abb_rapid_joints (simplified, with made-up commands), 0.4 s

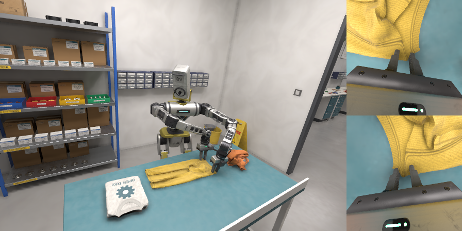R joints 93 -9 -109 86 85 -75 86, 375 102 816, 16 -6 -99, 17 -98 9, 27. L joints 83 24 -95 67 97 -81 -129, 524 126 816, -12 -11 -99, -17 98 -9, 26. Torso joints 356. Base. Camera 1380 -461 1555, -90 27 -34, 25 96 8
T_ROB_R: MoveAbsJ [92.6,-8.8,-109.4,86.2,85.1,-74.8,86.1], v10, fine, tool0;
T_ROB_R: g_MoveTo 26.8;
T_ROB_L: MoveAbsJ [82.9,24.4,-95.4,66.5,96.8,-80.6,-129.3], v10, fine, tool0;
T_ROB_L: g_MoveTo 26.0;
Set_torso [355.9];
Set_base [0.0,0.0,0.0];

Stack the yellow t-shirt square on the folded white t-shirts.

T_ROB_R: MoveAbsJ [92.6,-7.7,-109.6,87.2,84.7,-74.5,86.1], v20, fine, tool0;
T_ROB_R: g_MoveTo 17.0;
T_ROB_L: MoveAbsJ [82.8,23.1,-95.5,65.3,96.7,-80.9,-129.1], v20, fine, tool0;
T_ROB_L: g_MoveTo 18.4;
Set_base [-0.1,0.0,0.0];
